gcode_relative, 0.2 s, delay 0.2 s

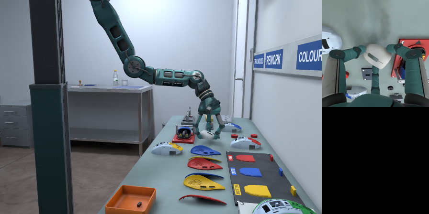R 521 -144 35, 0 0 -100, -59 81 0, 57, tips 0 -34 152, 33 19 152, -34 19 152. Base. Camera 75 -1167 325, 22 96 -15, 97 -23 0

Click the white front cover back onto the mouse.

G91 G1 X0.3 Y0.1 Z6.3 A0.0 B0.0 C0.0 S42.6
